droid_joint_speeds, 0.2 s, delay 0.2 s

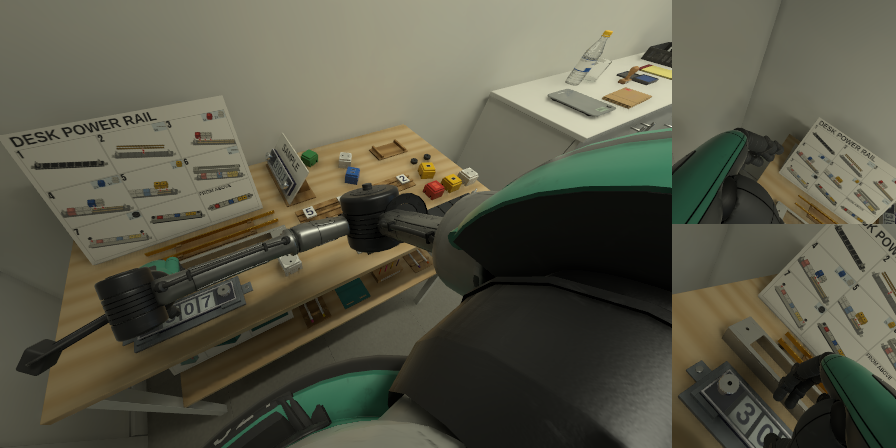R joints 56 11 -83 103 16 -90 78, 405 109 70, 4 1 -100, 99 13 4, 32, tips 15 23 124, 24 70 125, 6 71 125, -10 40 66, -21 39 60. L joints 73 112 -36 123 116 -63 81, 382 328 486, 34 -75 -57, -79 -55 25, 96, tips 15 12 123, 21 -106 124, 4 -106 125, -13 -107 122, -28 -104 102. Torso joints 335. Base. Head -34 49. Camera 83 -44 537, 51 -37 -78, -57 -82 2

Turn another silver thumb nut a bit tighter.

[-0.03, 0.69, 0.02, 0.39, 0.28, 0.54, -0.58, 0.66, 0.000, 0.000, 0.000, 0.000, 0.000, 0.000, 0.000, 0.000, 0.000, 0.000, 0.000, 0.000, 0.000, 0.000, 0.000, 0.00, 0.00, 0.00, 0.00, 0.00, 0.00, 0.00, 0.00, 0.000, 0.000, 0.000, 0.000, 0.000, 0.000, 0.000, 0.000, 0.000, 0.000, 0.000, 0.000, 0.000, 0.000, 0.000, 0.000, 0.000, 0.000, 0.00, 0.00, 0.00]
